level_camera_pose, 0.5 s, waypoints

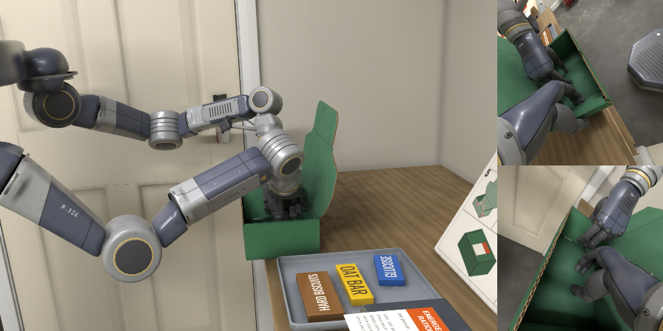R 47 409 931, 2 100 4, 13 -5 99, 28, tips 16 26 124, 24 69 125, 6 69 125, -10 40 66, -21 39 59. L 24 386 1056, -2 97 24, -11 -24 96, 33, tips 15 -29 125, 24 -76 125, 7 -77 126, -10 -40 66, -22 -39 60. Base. Camera 1247, -2 27 96, 100 6 0
R512602483502600504513495599028t500500500i500500500m500500500r500500500l500500500 L506597514498597524489476596033t500500500i500500500m500500500r500500500l500500500 B500500500

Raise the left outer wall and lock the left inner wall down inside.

R511607483501600505513495599031t497497501i501500500 L506597514497597523488477597003t504464483i498519496m499520494r500500497l501500497
